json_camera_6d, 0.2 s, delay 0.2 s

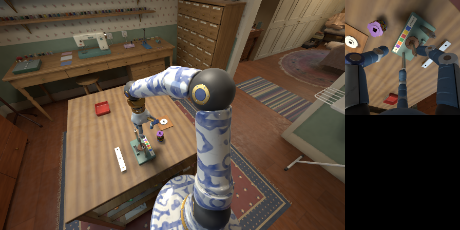R -149 79 687, 0 69 72, -86 37 -35, 62, tips 0 -39 147, 34 19 146, -34 20 146. Base. Camera 720, 0 -70 -72
{"arm": {"position": [-0.149, 0.079, 0.687], "rotation": [0.505, 0.619, -0.601, -0.863, 0.366, -0.348], "gripper": 0.062, "thumb": [0.000, -0.039, 0.147], "index": [0.034, 0.019, 0.146], "middle": [-0.034, 0.020, 0.146]}, "base": [0.000, 0.000, 0.000]}

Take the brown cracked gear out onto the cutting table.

{"arm": {"position": [-0.181, 0.101, 0.677], "rotation": [0.505, 0.618, -0.603, -0.863, 0.364, -0.351], "gripper": 0.062, "thumb": [0.000, -0.039, 0.147], "index": [0.033, 0.020, 0.146], "middle": [-0.034, 0.020, 0.146]}, "base": [0.000, 0.000, 0.000]}
